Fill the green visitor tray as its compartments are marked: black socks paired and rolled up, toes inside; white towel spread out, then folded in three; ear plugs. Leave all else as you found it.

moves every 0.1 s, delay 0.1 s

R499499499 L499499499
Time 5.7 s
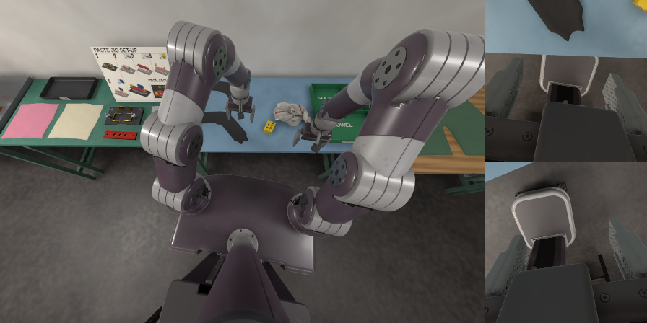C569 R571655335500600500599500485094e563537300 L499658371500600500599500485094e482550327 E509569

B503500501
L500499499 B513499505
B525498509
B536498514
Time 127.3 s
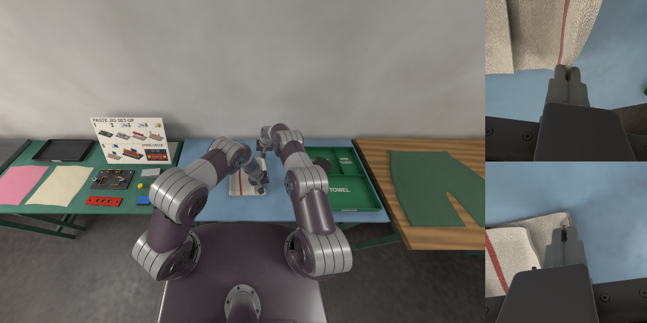C556 R531699407498599517600502502004e541601342 L530699350538593501593462501004e492587319 E500556

R453494499502500502500 L453495498
R454504498503500503500 L453504498
R455515498503499503500 L456515498
R457524499503499503500 L458523498
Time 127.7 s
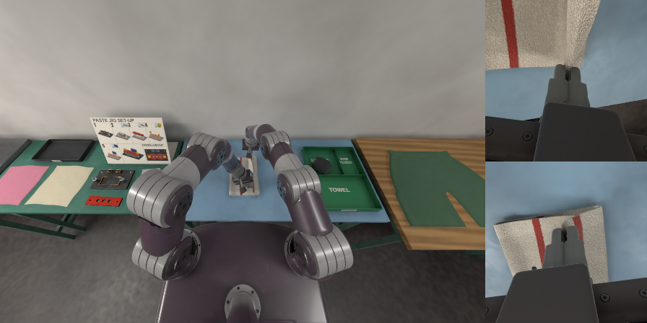C556 R513698406496598519600504502004e530601340 L512697350538593500593462501004e478582319 E500556

R458529499504500504500 L459528498
R461528499504500504512 L462527498501499500512
R474516499 L474514498
R488504499501499501515 L487500498500500501516
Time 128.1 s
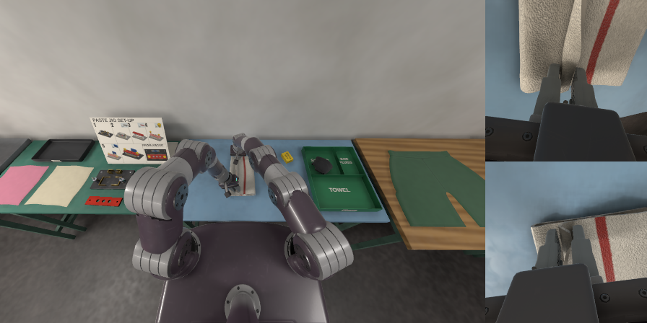C556 R493711405491597523600508502017e521617337 L493709349538592501592462502016e468591321 E500556

R495498499 L495493499
R496494499501500501506 L496490499500500501506
R494476498 L494477500
R493459498 L492466499
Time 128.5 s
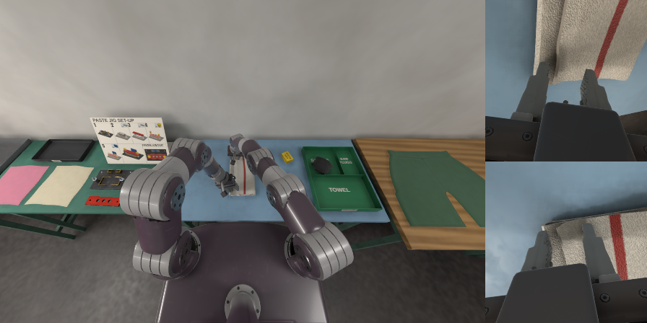C556 R489709405491597524600509503038e519620336 L490706349538593501593462501038e465589321 E500556

R495468498 L495475498
R499488498
hold
hold
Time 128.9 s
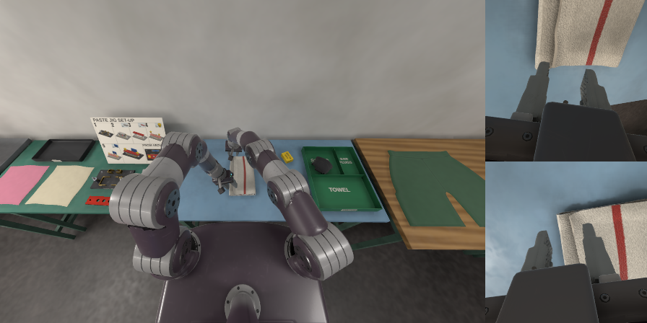C556 R488699406490597524600509503038e518608337 L488698349537593501593463501038e463581320 E500556

hold
hold
R501498498 L501498498
L501498498
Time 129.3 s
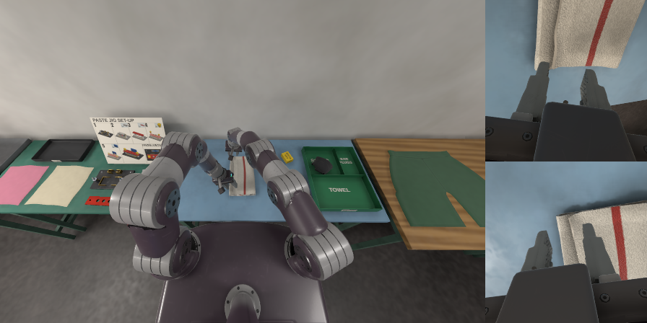C556 R488699406490597524600509503038e518608337 L488698349537593501593463501038e463581320 E500556

hold
R501499499 L501500499
hold
hold
R501502499502500497505 L499508498500501507512
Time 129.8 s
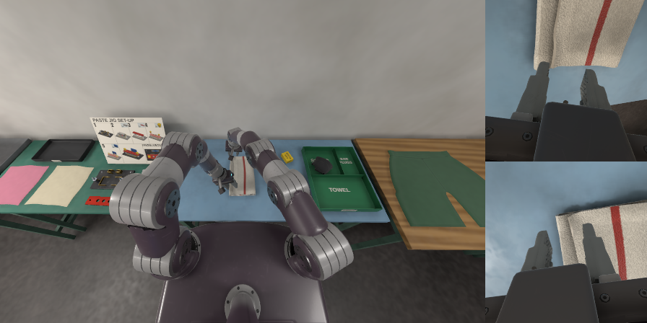C556 R488699406490597524600509503038e518608337 L489698349537593501593463501038e463581319 E500556

R502504499503501494509 L497518498500502513523
R502505498503502494500 L497520499500503515500
R501506498504501494505 L498519500501503514500
R502506498504501493500 L499518499
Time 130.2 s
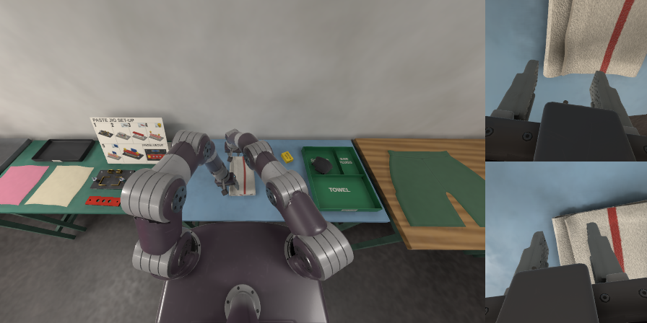C556 R488701406497596527600503501047e516609336 L487704349523597499597477499061e469583324 E500556

R502505498503502494504 L500517498501500502500
R500505498504501494500 L500516499
R501507498504501493505 L500515499500500500484
R502507499503501494500e493513497 L502509499500500497500e500508503
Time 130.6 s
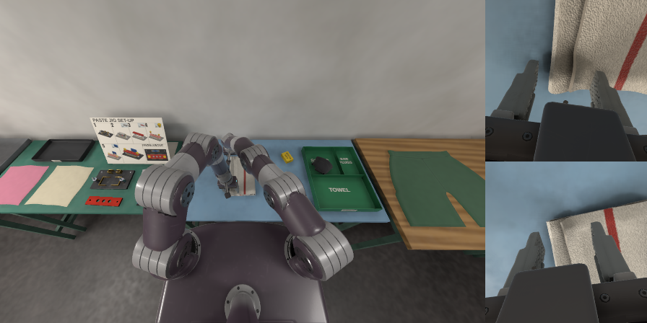C556 R489704405507594533600493500056e513613334 L487712349516599500599484498061e473590326 E500556

R502507499503501494500 L505502499500500494483
R501509499503501496500 L506501498500500492500
R500511499 L506501498500500492490
R500515499501500499500 L506500498499500492490
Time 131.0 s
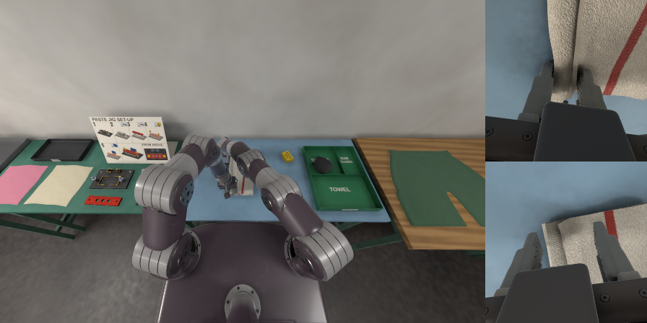C556 R489706405515592537599485497061e510618332 L489713349523597500597477497030e470591326 E500556

R501516500500500499485 L507500499499500492490
R503511499500500499500 L507501499500500492490e491510494
R506503499500500499471 L506500498500500492492e492510494
R507500498500500498500 L504500498500500495492e495507498
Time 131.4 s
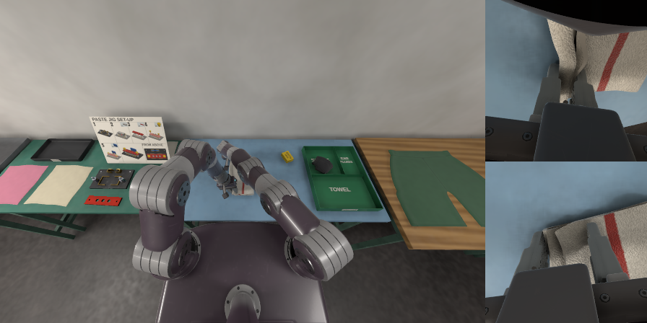C556 R489712405516592537599484497047e511627331 L491713349533594499594467498017e467594324 E500556

R507500498500500498490 L502501499500500498493e499504500
R508501499500500498490 L502501499500500500492e500502501
R508501498500500498490 L502501499500500500493e501502500
R507500498500500498490 Le500502501
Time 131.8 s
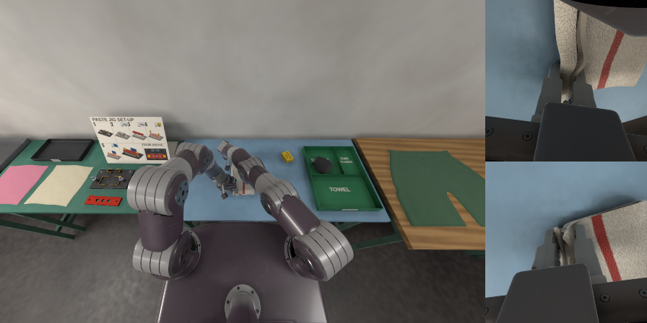C556 R492712406519591537598480497021e511626331 L492713349539592499592461498014e466595323 E500556

R507501498500500498492 L501501499
R505501499500500498492
R503501498499500499493
R502501498499500500493
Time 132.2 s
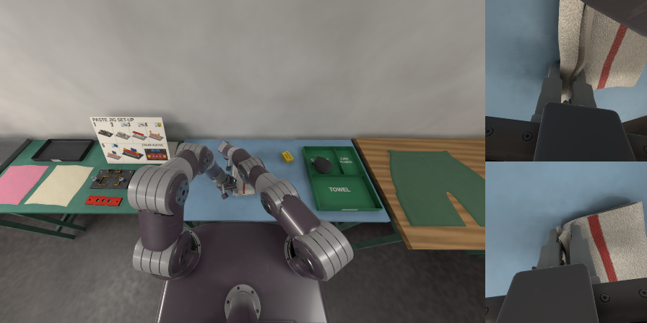C556 R494712406522590537597477497014e511627331 L492713349540592499592460498015e465596323 E500556

R502501499500500500493
hold
hold
R507484498496500507500 L506482499500500503500
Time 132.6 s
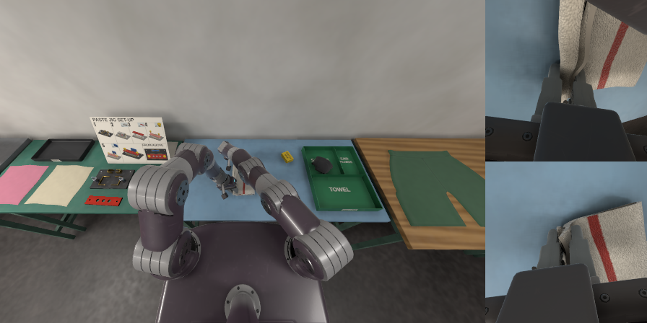C556 R494712406522590537597477497013e511627331 L492713349540592499592460498015e465596323 E500556

R513466497492500514500 L512464499500500506500
R517457496490501516500 L515457498500501507500
R516458496490501516500 L513457497500501506500
R515459496492504514500 L508459498500503506500
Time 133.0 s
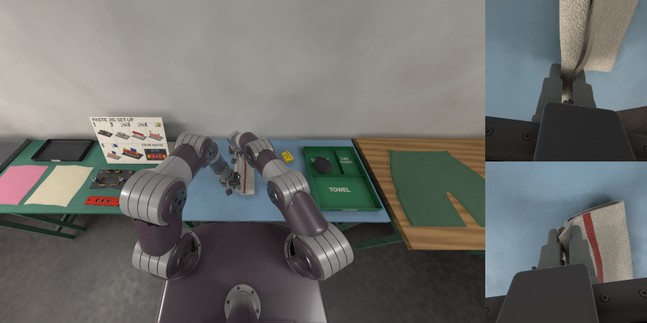C556 R498699405505596527600495498013e517606336 L496699349532595500595468497014e470583321 E500556

R516461496494507511500 L502462498500507506500
R518464494495511507500 L496464499501512506500
R519465493497515504500 L492465499501516506500
R520467491498517503500 L489468499501517506500
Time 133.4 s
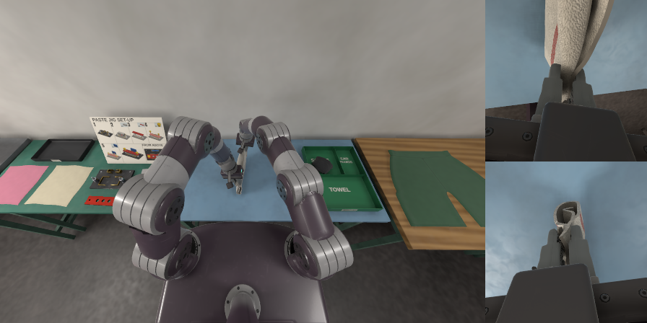C556 R506683403495598520599508485012e526589337 L496683349523597498596477484014e473567317 E500556

R520469490498518503500 L488472499501517507500
R520475489497518502500 L489477501501517507500
R520480487497518502500 L490481502502518506500
R520485485497518501500 L491485502502518505500
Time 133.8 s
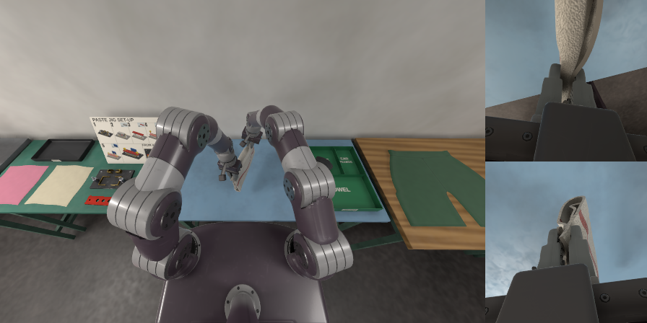C556 R514672400496598518591511461012e531576334 L491672349513599495590486459014e472558314 E500556

R520489483496518501500 L492488503503517504500
R520491482496519501500 L493490504503517503500
R520493482496518501500 L493493504503518504500
R519494481496517501500 L494494505503517504500
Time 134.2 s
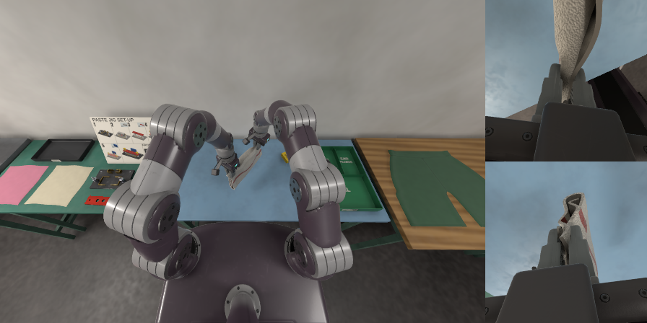C556 R523667393498599514577511437012e535568331 L488667351506600496577493436014e471555312 E500556

R518494481496518501500 L495495505503517504500
R517495481496518501500 L496496506503517503500
R516496480496518501500 L497496507502517502500
R514497479497518500500 L498497507501518501500
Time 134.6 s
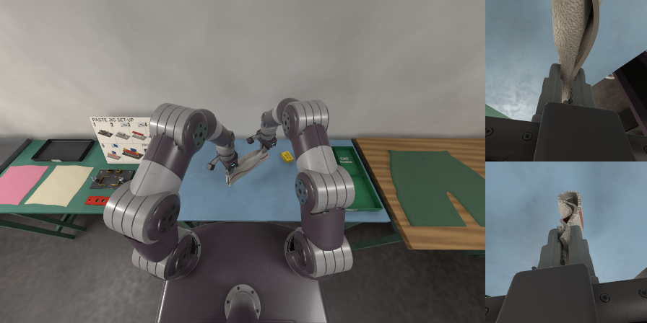C556 R531665385499600509557508418012e539563328 L486665354501600499557499418013e472554311 E500556

R512498478497518500500 L499498507501518500500
R512499477497518500500 L500498508501517500500
R512499477497518500500 L501499509500517500500
R512499476497518501500 L501499509500517500500
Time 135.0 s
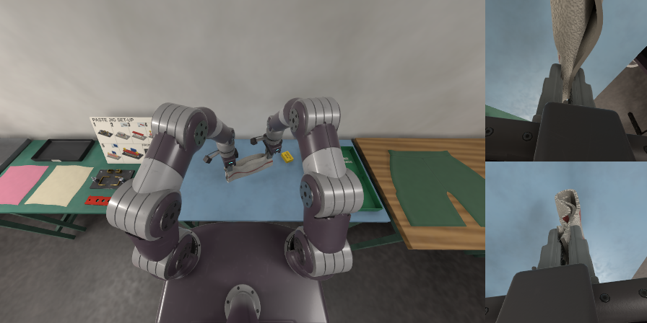C556 R537665375500600505533505406012e542558324 L485664358500600500532500405013e472555313 E500556

R511499477497518501500 L501499509501517500500
R511499476497519500500 L501499509501518500500
R510499478497517500500 L501499509500517500500
R506499487498510500500 L500499505500510500490
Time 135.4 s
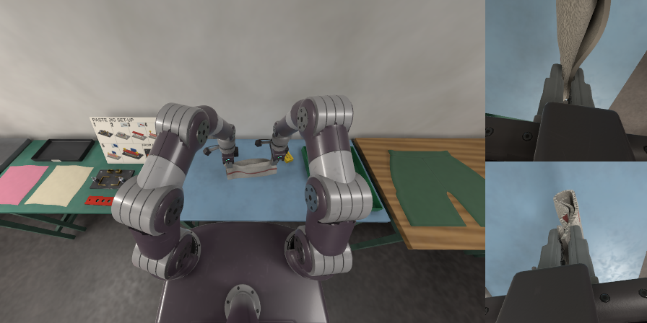C556 R541665367500600502509502400012e545554320 L486664362500600500509500400011e472557315 E500556

L500499501
R500499498
hold
hold
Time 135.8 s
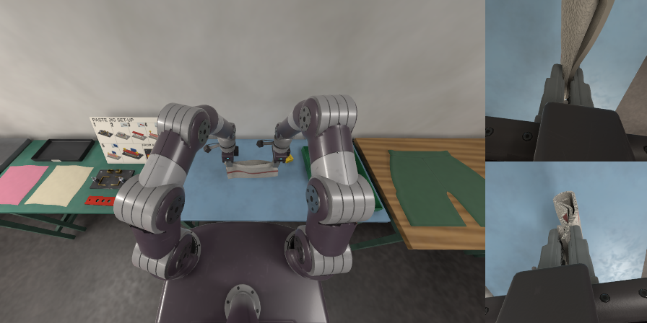C556 R543665363500600500501500400012e546553319 L486664364500600500500500400010e472558316 E500556

hold
R500499500500501500500
hold
L499500499
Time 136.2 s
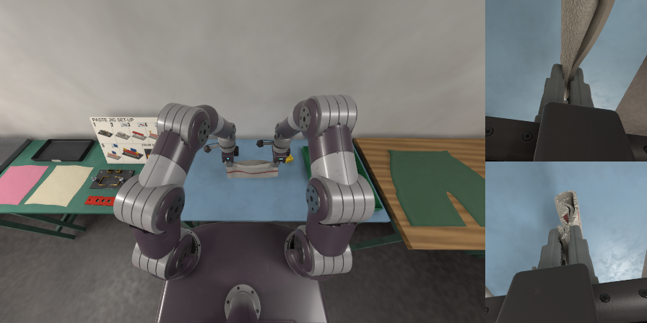C556 R543665364500600500501500400012e546553319 L486664364500600500500500400010e472558316 E500556

hold
L499499499
hold
hold
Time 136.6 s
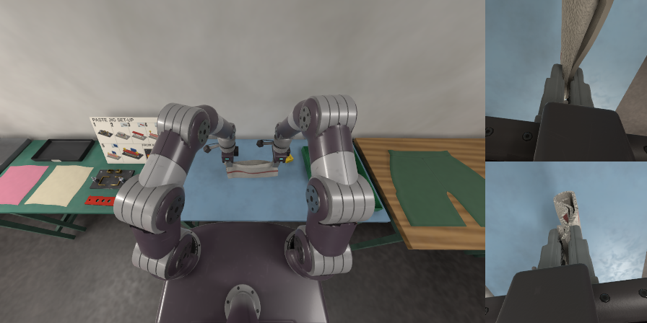C556 R543665364500600500501500400012e546553319 L486665364500600500501500400010e472558316 E500556

hold
hold
hold
B500499500
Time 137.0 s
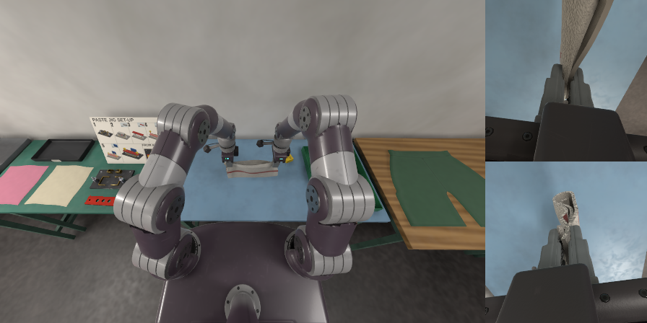C556 R543665364500600500501500400012e546553319 L486665364500600500501500400010e472558316 E500556

B500494500
B500486500
B500476500
B499468500
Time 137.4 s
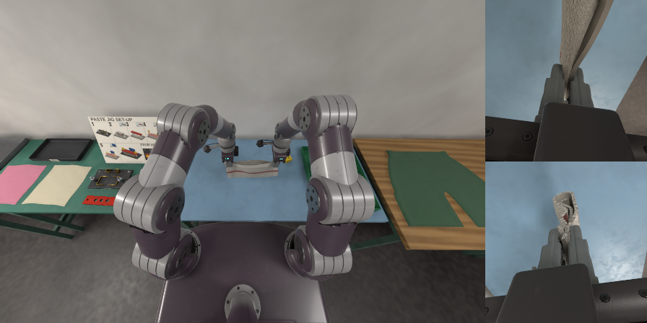C556 R543665364501600500501500400012e546553319 L487665364501600500501500400010e472558316 E500556

B499460500
B499453500
B500447500
B500442500
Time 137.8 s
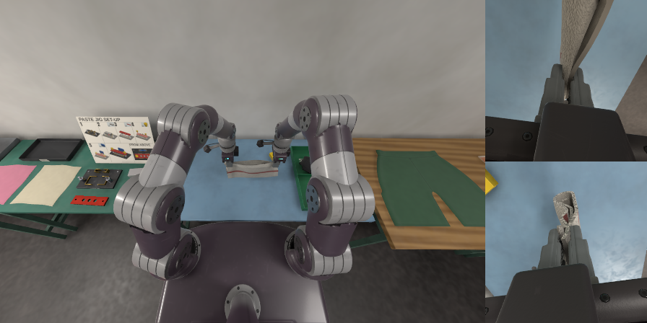C556 R543665364500600500501500400012e544553319 L486665364500600500500500400010e470558317 E500556

R501500499 B499438500
B499434500
B499433499
B499432499
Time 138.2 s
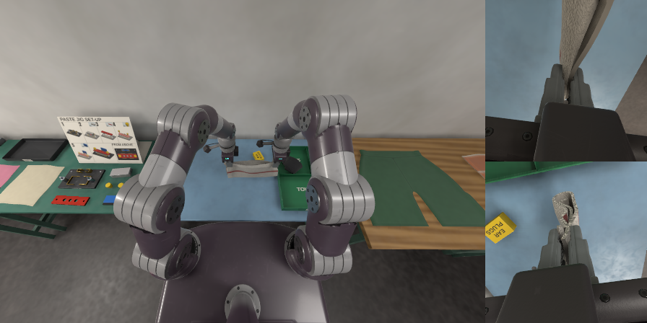C556 R543665363500600500501500400012e542553319 L486665364500600500501500400010e468558316 E500556

B499432500
B499434500
B499437500
B499441500
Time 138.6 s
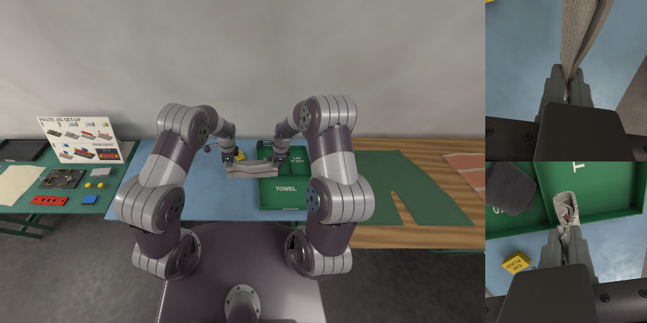C556 R542665363500600500501500400012e542553319 L486665364500600500501500400010e468558316 E500556

B499446500
B500453500
B500460500
B500467500
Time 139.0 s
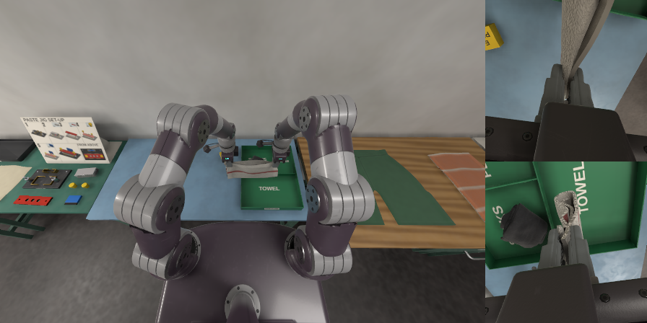C556 R542665364500600500501500400012e542553319 L485664364500600500501500400010e468558317 E500556

B499475500
B499484500
B500493500
hold
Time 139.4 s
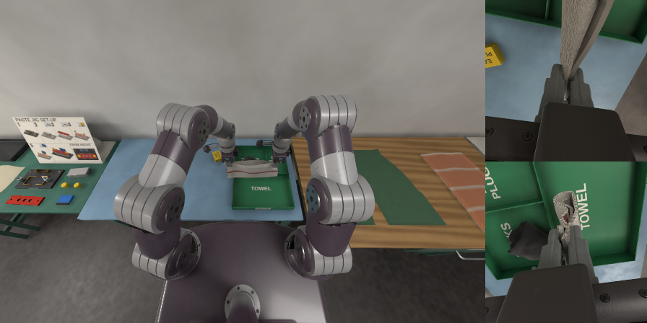C556 R542665363500600500501500400012e544553319 L485664364500600500501500400010e470558316 E500556

hold
hold
hold
hold
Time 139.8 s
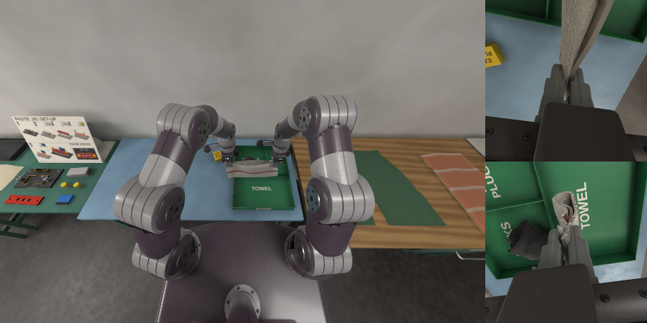C556 R543665363500600500501500400012e546553319 L486665364500600500501500400010e472558316 E500556

hold
hold
hold
hold
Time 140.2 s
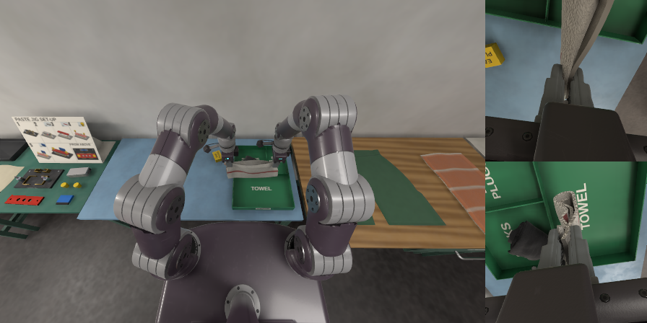C556 R543665363500600500501500400012e546553319 L486665364500600500501500400010e472558316 E500556

hold
R514502481 L513502481
R527506464 L527505463
R531507458 L532506457
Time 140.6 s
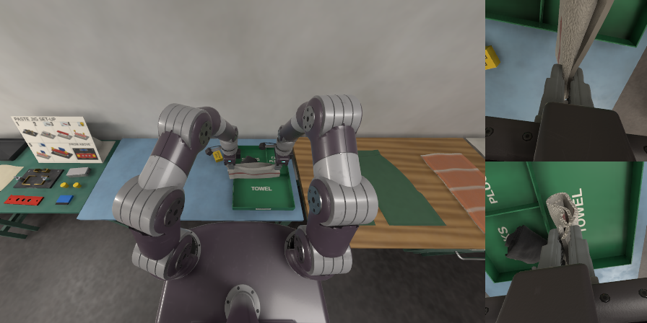C556 R547666358500600500501500400012e548552317 L490666358500600500501500400010e474557314 E500556

R529509460 L529509459
R521516468 L520517467
R513523476 L512524475
R506526480 L505527479
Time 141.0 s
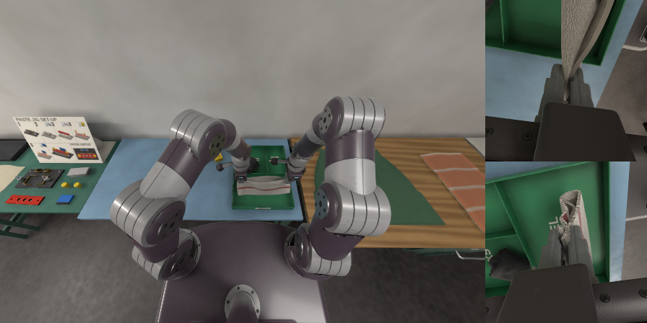C556 R557672344500600500501500400012e554551314 L501672344499600500501500400010e480556309 E500556

R501526481 L500527480500500499500
R499523477 L499524477
R499518478 L499519478
R500512497 L499514496500500500500
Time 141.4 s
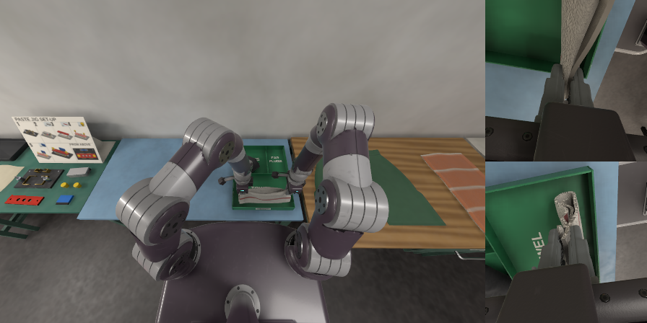C556 R559684334500600500501500400012e556557317 L502683334500600500501500400010e485562309 E500556

R500510518500500500500 L499511517
R499512531 L499512530
R499515534 L499516534
R500520530 L499520531
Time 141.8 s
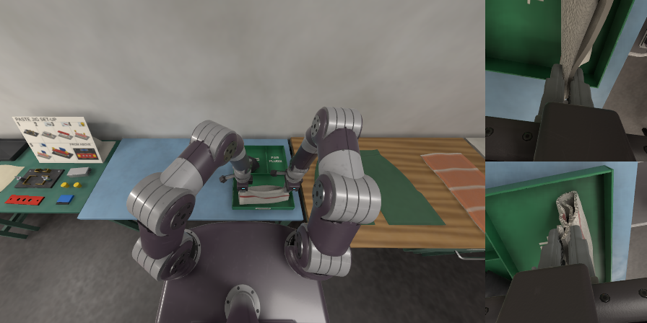C556 R559690342500600499501499400012e556564323 L502689342500600499501499400010e486568314 E500556

R500524526 L499525526
R499527521 L499529521
R499529518 L499530517
R500528513 L500529512
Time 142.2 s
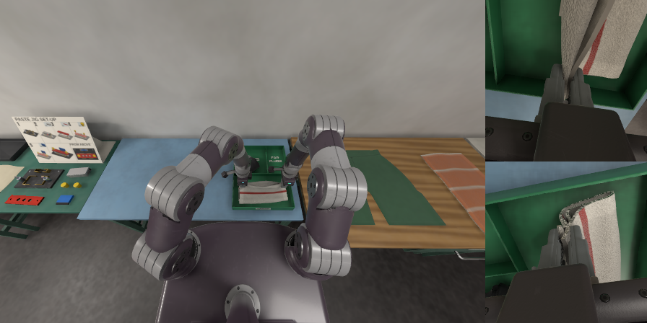C556 R558701353500600499501499400012e556576331 L502701353500600499501499400010e487581323 E500556

R500525508501500500510 L499525508501500500510
R499514504501500500506 L499514505501500500507
R499503503501501500519 L499504503501500500514
R499499503 L499500502
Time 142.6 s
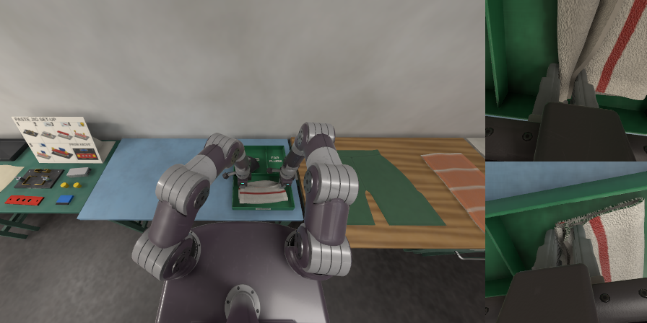C556 R558710357500600500501500400023e556586335 L502710357500600500501500400018e487591326 E500556

R500497502 L500496502
R500480501 L500480502
R499462500 L499462500
R499454498 L499454498
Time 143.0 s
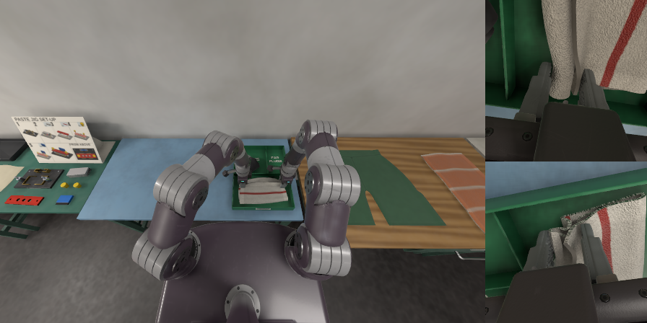C556 R559704358500600500501500400034e556583333 L502704358500600500501500400034e487588326 E500556

R499456498 L499457498
R499473498 L499474499
L500491500
hold
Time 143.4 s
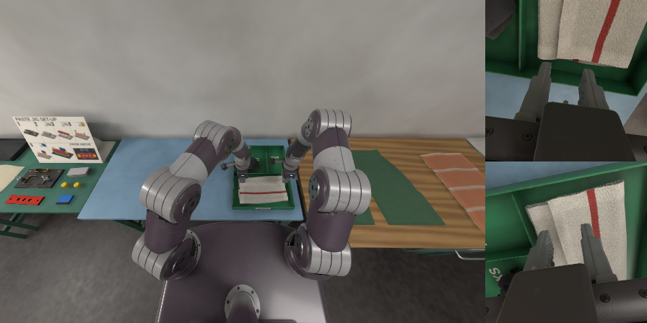C556 R559690358500600501501501400034e556569329 L502690358500600501501501400034e485575323 E500556

L500499500
hold
hold
R499498499 L499499498
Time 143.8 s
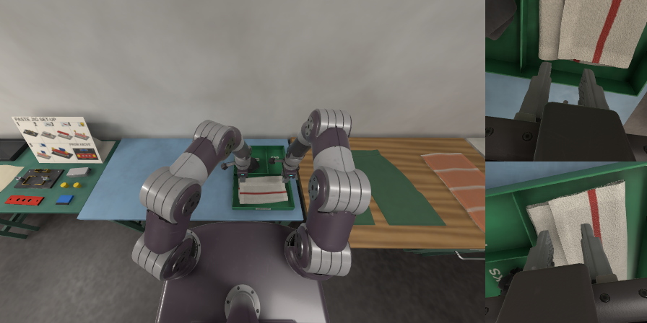C556 R559690358500600500501500400034e556569328 L502690358500600500501500400034e485575322 E500556

R498499500 L499499499
hold
R499499499 L499499499
hold
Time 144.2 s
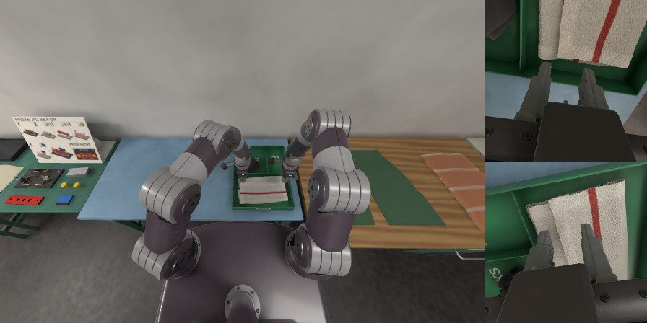C556 R558690358500600500501500400034e555569328 L502690358500600500501500400034e485575322 E500556

hold
B504502500
B514509501
B527516501
B535520501
